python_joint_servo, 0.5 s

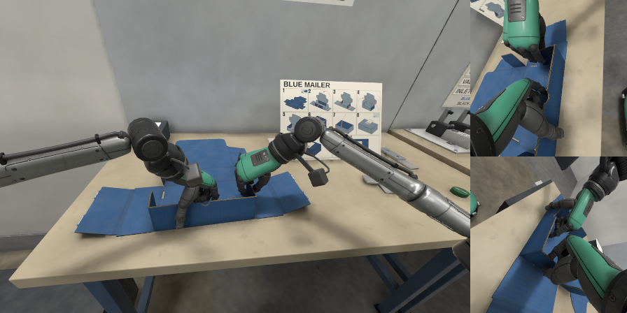R joints 80 49 -55 101 93 -72 -51, 566 -123 41, 25 -1 -97, 0 100 -1, 0, tips 14 36 124, 17 54 125, 6 45 62, -10 42 56, -22 42 51. L joints 106 35 -88 101 87 -66 16, 523 6 26, -17 11 -98, -60 78 19, 57, tips 16 3 124, 14 -94 125, 6 -43 74, -10 -40 66, -21 -39 59. Torso joints 124. Base. Camera 221 -15 377, 83 -16 -53, -16 -99 5
right.servo_j([1.396, 0.855, -0.953, 1.759, 1.615, -1.259, -0.891])
right.gripper.move(0.000)
right.move_thumb(0.014, 0.036, 0.124)
right.move_index(0.017, 0.054, 0.125)
right.move_middle(0.006, 0.045, 0.062)
right.move_ring(-0.010, 0.042, 0.056)
right.move_little(-0.022, 0.042, 0.051)
left.servo_j([1.857, 0.606, -1.536, 1.762, 1.515, -1.147, 0.276])
left.gripper.move(0.057)
left.move_thumb(0.016, 0.003, 0.124)
left.move_index(0.014, -0.094, 0.125)
left.move_middle(0.006, -0.043, 0.074)
left.move_ring(-0.010, -0.040, 0.066)
left.move_little(-0.021, -0.039, 0.059)
torso.move(0.124)
base.move(0.000, 0.000, 0.000)

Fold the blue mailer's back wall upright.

right.servo_j([1.540, 0.622, -0.951, 1.316, 1.646, -1.396, -1.151])
right.gripper.move(0.014)
right.move_thumb(0.015, 0.026, 0.124)
right.move_index(0.015, 0.067, 0.125)
right.move_middle(0.006, 0.043, 0.072)
right.move_ring(-0.010, 0.040, 0.062)
right.move_little(-0.021, 0.038, 0.058)
left.servo_j([1.844, 0.576, -1.551, 1.712, 1.541, -1.173, 0.238])
left.gripper.move(0.060)
left.move_thumb(0.011, 0.001, 0.124)
left.move_index(0.018, -0.105, 0.124)
